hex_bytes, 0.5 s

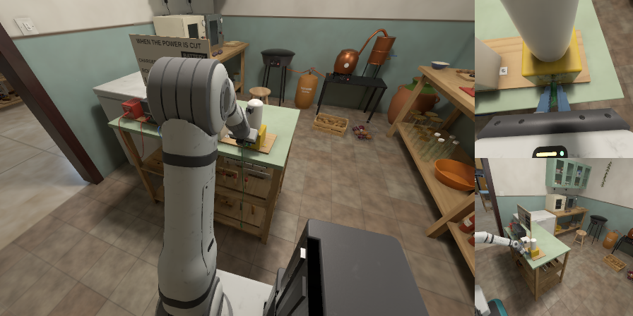R 46 484 684, 22 81 54, 92 1 -39, 12. Base. Head -75 40. Camera 1369, 0 64 77, 100 0 0

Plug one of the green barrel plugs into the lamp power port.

86880083B800800800FF38008007FE800800
